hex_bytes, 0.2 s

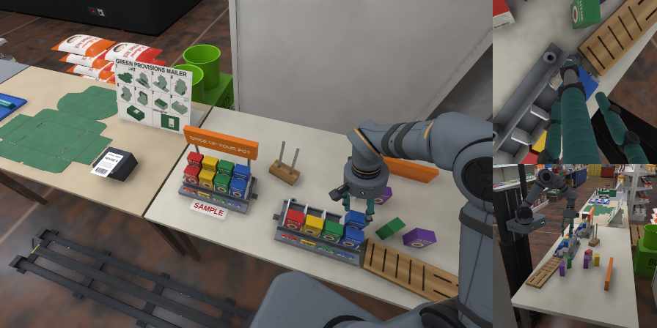R 354 635 288, 30 95 -12, 86 -32 -39, 62. Base. Camera 817, 0 81 59, 100 0 0

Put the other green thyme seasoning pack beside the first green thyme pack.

8588C483C86380983783E800800800
